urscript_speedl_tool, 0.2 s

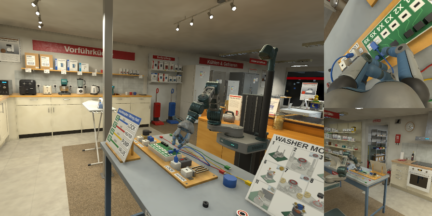R 110 377 1075, -47 83 -31, 69 56 45, 0, tips 0 21 129, 27 0 157, 0 -19 96, -26 0 158. Base. Camera 467, 1 15 99, 100 -5 0

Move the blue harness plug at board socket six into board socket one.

speedl(in_tool([0.000, -0.038, 0.103, 0.00, -0.04, -0.07]), a=5)
rq_move(255)
set_thumb([0.000, 0.000, 0.000])
set_index([0.000, 0.000, 0.000])
set_middle([0.000, 0.000, 0.000])
set_ring([0.000, 0.000, 0.000])
set_base([0.000, 0.000, 0.00])
